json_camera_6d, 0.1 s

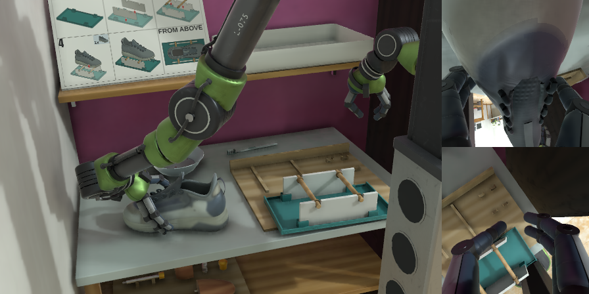R 394 -92 1268, 27 64 72, 94 -1 -34, 26, tips 0 -22 145, 12 21 147, -12 21 146. L -134 155 1221, 64 58 50, 6 -68 73, 116, tips 0 67 145, 12 -66 147, -12 -66 147. Base. Camera 1458, -5 -90 -42
{"right": {"position": [0.394, -0.092, 1.268], "rotation": [0.205, -0.770, 0.605, 0.941, -0.015, -0.338], "gripper": 0.026, "thumb": [0.000, -0.022, 0.145], "index": [0.012, 0.021, 0.147], "middle": [-0.012, 0.021, 0.146]}, "left": {"position": [-0.134, 0.155, 1.221], "rotation": [-0.764, 0.437, 0.475, 0.060, -0.685, 0.726], "gripper": 0.116, "thumb": [0.000, 0.067, 0.145], "index": [0.012, -0.066, 0.147], "middle": [-0.012, -0.066, 0.147]}, "base": [0.000, 0.000, 0.000]}

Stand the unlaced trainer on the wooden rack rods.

{"right": {"position": [0.394, -0.092, 1.268], "rotation": [0.204, -0.770, 0.604, 0.941, -0.016, -0.338], "gripper": 0.026, "thumb": [0.000, -0.021, 0.145], "index": [0.012, 0.021, 0.147], "middle": [-0.012, 0.021, 0.146]}, "left": {"position": [-0.134, 0.155, 1.221], "rotation": [-0.764, 0.437, 0.475, 0.060, -0.685, 0.726], "gripper": 0.110, "thumb": [0.000, 0.062, 0.145], "index": [0.012, -0.062, 0.147], "middle": [-0.012, -0.061, 0.147]}, "base": [0.000, 0.000, 0.000]}
